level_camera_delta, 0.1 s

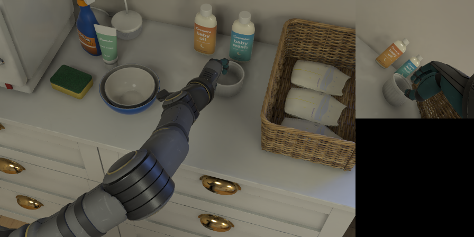R 85 916 806, 29 82 48, 43 -57 71, 25, tips 12 20 104, 17 58 105, 3 58 105. Camera 998, -1 80 60, 100 1 0

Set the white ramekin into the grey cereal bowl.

R501503501500500500499t500499500m500499500
